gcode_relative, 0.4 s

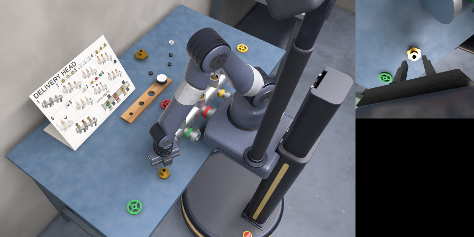R 214 352 886, 0 -1 -100, -47 -89 1, 40. Base. Camera -166 812 2026, 33 -48 -81, -81 -59 2

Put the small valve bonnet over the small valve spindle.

G91 G1 X-0.6 Y1.6 Z-20.6 A0.0 B0.0 C0.0 S40.8
